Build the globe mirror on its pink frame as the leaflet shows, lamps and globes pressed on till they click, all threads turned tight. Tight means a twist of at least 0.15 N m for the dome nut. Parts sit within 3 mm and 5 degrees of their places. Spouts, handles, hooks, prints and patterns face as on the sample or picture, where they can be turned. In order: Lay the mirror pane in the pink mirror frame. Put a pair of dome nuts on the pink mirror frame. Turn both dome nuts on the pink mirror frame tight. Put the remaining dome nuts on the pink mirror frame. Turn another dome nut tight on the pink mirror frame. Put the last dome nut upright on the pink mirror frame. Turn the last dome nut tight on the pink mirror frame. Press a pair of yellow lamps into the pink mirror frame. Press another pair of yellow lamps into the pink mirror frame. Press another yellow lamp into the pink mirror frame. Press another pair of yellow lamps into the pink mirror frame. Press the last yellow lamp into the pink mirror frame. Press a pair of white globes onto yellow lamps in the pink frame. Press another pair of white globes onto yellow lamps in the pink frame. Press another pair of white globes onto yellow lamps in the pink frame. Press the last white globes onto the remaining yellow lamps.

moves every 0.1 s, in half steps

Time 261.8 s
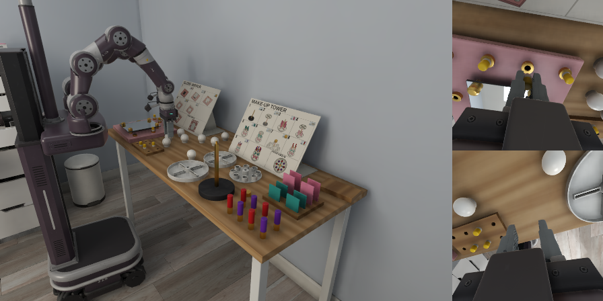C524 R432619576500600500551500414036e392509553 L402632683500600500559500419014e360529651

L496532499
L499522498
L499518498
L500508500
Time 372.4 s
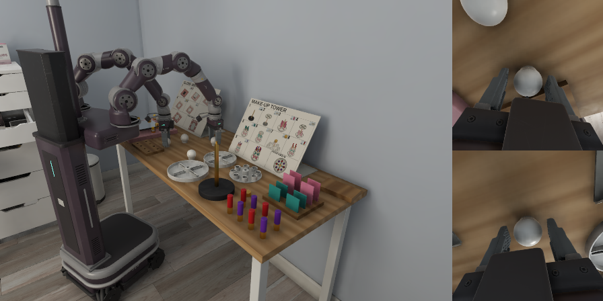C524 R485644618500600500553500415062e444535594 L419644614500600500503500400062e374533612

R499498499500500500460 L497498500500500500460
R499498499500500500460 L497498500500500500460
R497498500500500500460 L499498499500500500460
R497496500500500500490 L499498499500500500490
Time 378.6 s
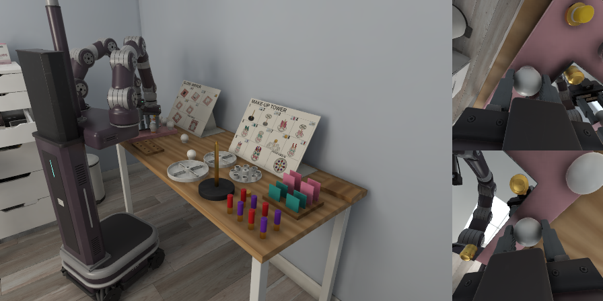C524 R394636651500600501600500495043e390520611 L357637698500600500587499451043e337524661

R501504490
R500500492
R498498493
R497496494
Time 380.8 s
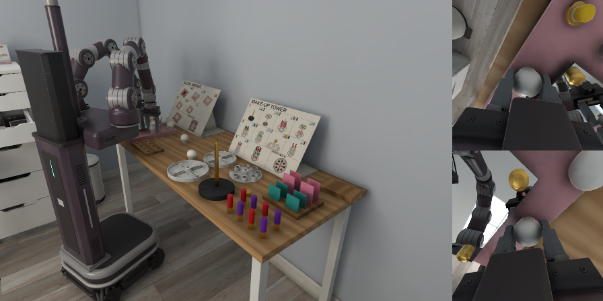C524 R393637650501600501600499495043e390521612 L357638698501600500587499450043e337525661

R499518499
R499520499
R499520499
R499522499
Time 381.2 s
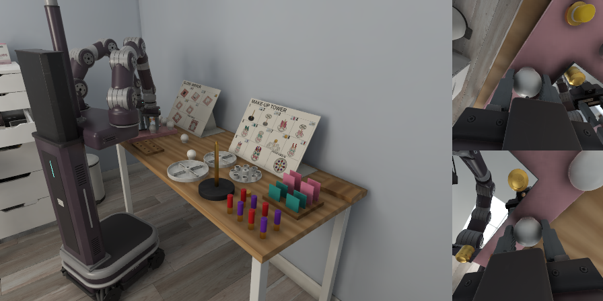C524 R394637650501600501600499495043e390522612 L357638698501600500587500450043e337525662

hold
R499522499
hold
hold
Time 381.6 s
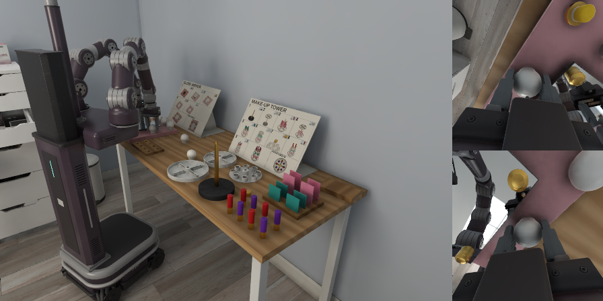C524 R394638650501600501600499494043e390522612 L357638698501600500587500450043e337525662

hold
L499520499
L499522499
L499524499
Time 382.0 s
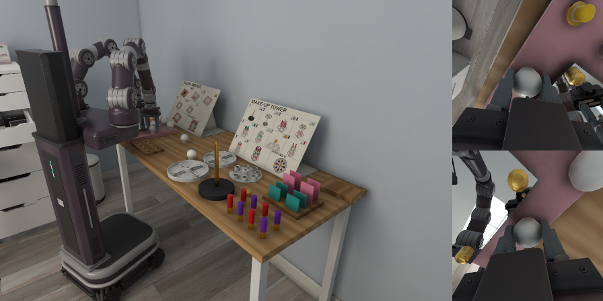C524 R394638650501600501600499495043e390522613 L357638698501600501587499450043e337525662

hold
R499518499 L499524499
L499524499
hold
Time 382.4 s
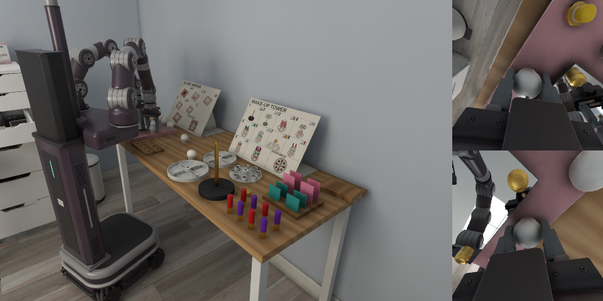C524 R394638650501600501600499495043e390522613 L357639698501600501587499450043e337526662

hold
L499522499
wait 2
R499508499
R499500499499500501510
R499498499499500501509
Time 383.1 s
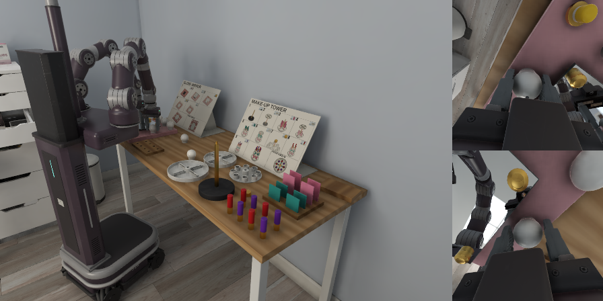C524 R393638650501600501600500494053e390522612 L357640698501600500587499450043e337526662

hold
hold
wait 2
L499516499
L499508499
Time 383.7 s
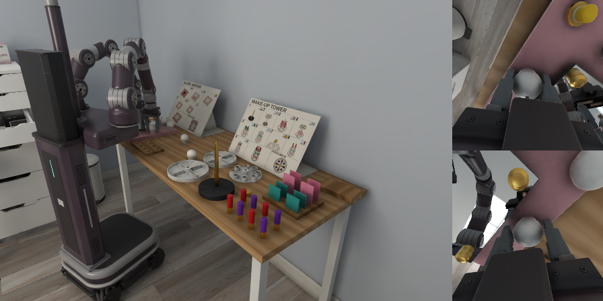C524 R393638650500600501600500495052e390522612 L357640698501600500587499450043e337526662

L499500499500498500510
L499498499500498500509
hold
hold
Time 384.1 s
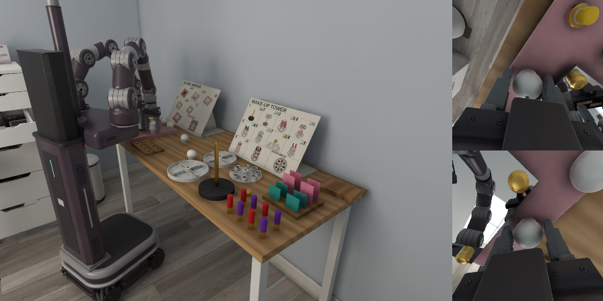C524 R393638650500600501600500495052e390522612 L357639698501600500587499451052e337526662

hold
L500492497
L500486497500500500460
L500488497500500500460
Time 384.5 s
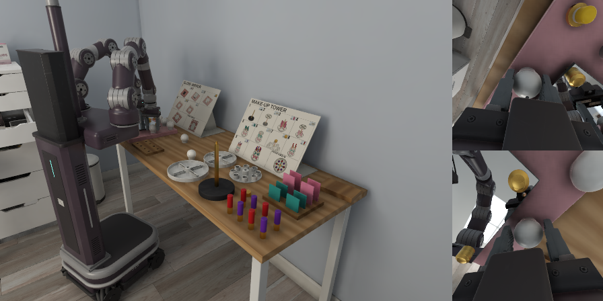C524 R393638650500600501600500495052e390522612 L357638698501600500587499451043e337524661

L500496497500500500490
L500500497500500500490
L499500499500500500490
hold
hold
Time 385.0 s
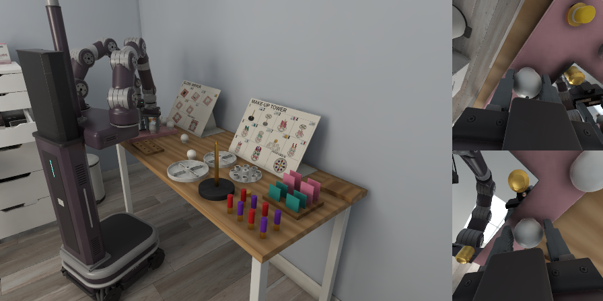C524 R393638650500600501600500495052e390522612 L356638698501600500587499451043e337524661

hold
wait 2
R500492497 L501480499
R500484497 L501458499
R500478497 L506434500
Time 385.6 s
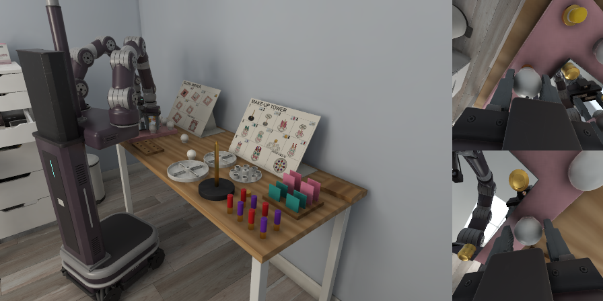C524 R393636650500600501600500495052e390521611 L357632698501600500587499451043e336522659

R500476497 L514420505
R500472500 L534424520499504501500
R500468500 L553440534499508501500
R500468500 L569466546500510500500
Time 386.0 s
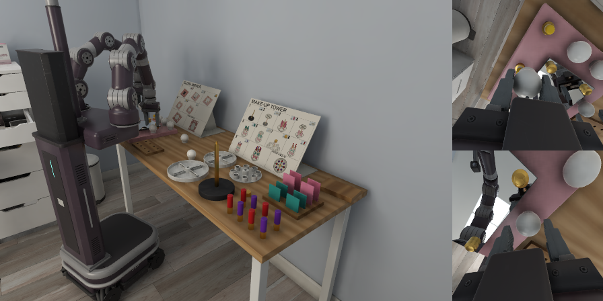C524 R393630650500600501600500495052e390517608 L365618704500600499586500448043e336517656

R500470497 L576488550501510501500
R500474497 L572500546501508501500
R500478497 L563506538501506499500
R500484497 L539516525501504499500
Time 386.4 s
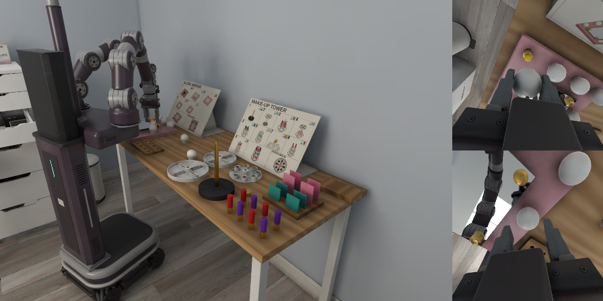C524 R393625650500600501600500495052e390514605 L378618713499600499583501444043e345526662

R499488499 L519524512
R499492499 L506518503
hold
L500500497501500499500
